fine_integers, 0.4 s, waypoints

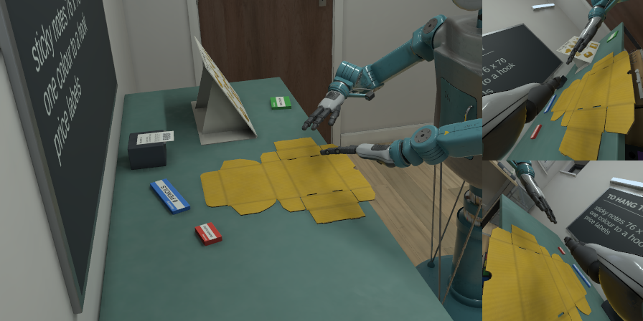R 524 -66 909, 32 25 -91, 65 65 40, 29, tips 56 104 74, 27 143 97, 4 153 102. L 517 206 909, 31 -25 -92, -65 64 -40, 29, tips 55 -104 75, 26 -142 99, 4 -153 102. Base. Camera 940 1329 1582, -11 -88 -46, -99 15 -6
52376,-6630,90921,11205,26656,5391,2943,5554,10386,7402,2685,14327,9680,382,15330,10235,51670,20564,90890,-11291,26687,-5316,2888,5536,-10363,7478,2640,-14189,9917,391,-15312,10236,0,0,0

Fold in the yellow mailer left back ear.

52247,-6179,82881,11187,26640,5418,2924,5557,10389,7392,2686,14340,9665,386,15344,10219,51889,20305,83000,-11227,26594,-5347,2900,5535,-10359,7481,2662,-14477,9533,395,-15326,10220,2,1,0
